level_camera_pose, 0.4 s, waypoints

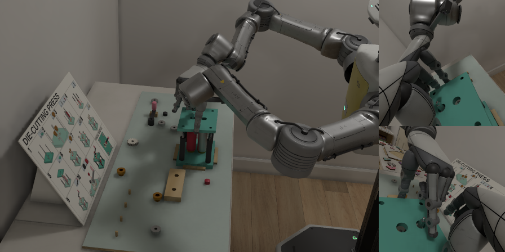R 39 791 1436, -9 95 -29, -76 -25 -60, 71, tips 9 -9 133, 16 109 135, 7 47 80, -11 44 72. L 67 786 1376, 4 97 26, 6 25 -97, 74, tips 9 12 132, 16 -109 135, 6 -47 80, -11 -44 72. Base. Camera 958, 3 51 86, 100 -5 0
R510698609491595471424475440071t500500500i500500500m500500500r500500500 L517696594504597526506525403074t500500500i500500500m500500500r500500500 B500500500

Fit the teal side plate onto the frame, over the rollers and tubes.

R510696608487595473424473441054t504528503i500499500 L518696596502595530505530405061t504471505
